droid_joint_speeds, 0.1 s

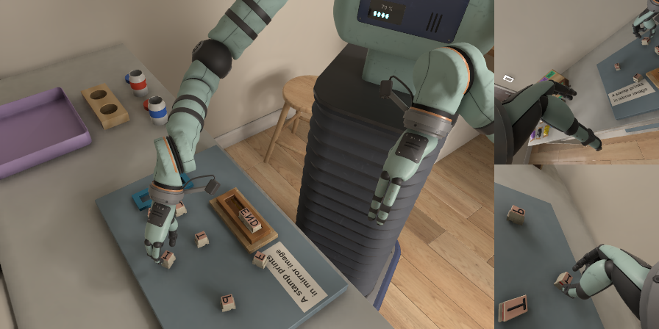R joints 36 32 -32 72 47 -62 40, 581 -236 69, 0 0 -100, 99 13 0, 18, tips 13 18 104, 13 60 105, 5 37 62. L joints 47 37 -46 132 83 -139 126, 392 99 260, 0 0 -100, -100 0 0, 81, tips 13 10 103, 18 -89 104, 3 -90 105. Torso joints 356. Base. Camera 843 122 735, -59 -37 -71, -53 85 0

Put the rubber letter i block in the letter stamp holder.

[-0.02, -0.08, -0.03, -0.16, -0.13, 0.16, -0.01, 0.84, 0.000, 0.011, 0.000, 0.000, -0.016, 0.000, 0.000, 0.000, 0.000, 0.00, 0.00, 0.00, 0.00, 0.00, 0.00, 0.00, 0.00, 0.000, 0.000, 0.000, 0.000, 0.000, 0.000, 0.000, 0.000, 0.000, 0.000, 0.000, 0.000, 0.00]
